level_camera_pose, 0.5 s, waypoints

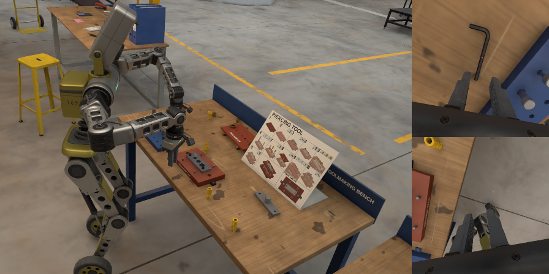R -49 841 1183, 0 100 0, -42 0 -91, 22. L -71 982 1712, 0 100 -1, -63 0 -78, 31. Base. Camera 1032, 5 51 86, 99 -10 0
R488710546500600500458500409022 L482745678500600499437500422031 B500500500

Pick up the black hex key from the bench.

L483755679500600500435500424031
